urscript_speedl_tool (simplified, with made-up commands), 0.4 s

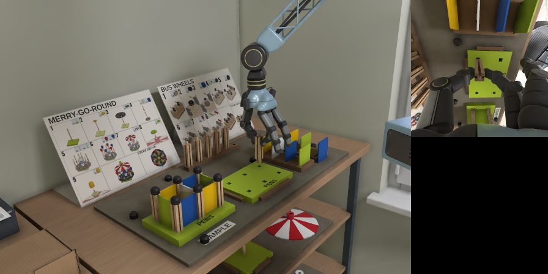R 155 494 1245, 4 100 -3, 72 -5 -69, 12, tips 0 -20 175, 30 95 176, 0 16 178, -30 95 176. Camera 627, -2 36 93, 100 5 0

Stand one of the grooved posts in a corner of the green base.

speedl(in_tool([0.000, -0.001, 0.011, 0.00, 0.00, -0.02]), a=5)
rq_move(255)
set_thumb([0.000, 0.000, 0.000])
set_index([0.000, 0.000, 0.000])
set_middle([0.000, 0.000, 0.000])
set_ring([0.000, 0.000, 0.000])
